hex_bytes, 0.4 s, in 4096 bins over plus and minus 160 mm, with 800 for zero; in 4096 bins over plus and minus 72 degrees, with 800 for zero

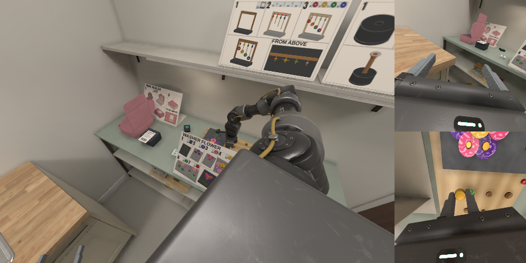R 209 728 563, 0 100 0, 20 0 98, 25. L -497 661 22, -22 7 97, 97 5 22, 110. Base. Head -48 45. Camera 823, 0 71 71, 100 0 0

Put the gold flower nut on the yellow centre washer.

BFAA5B7FA7FD7F8716FFF800800800800800800000800800800800800
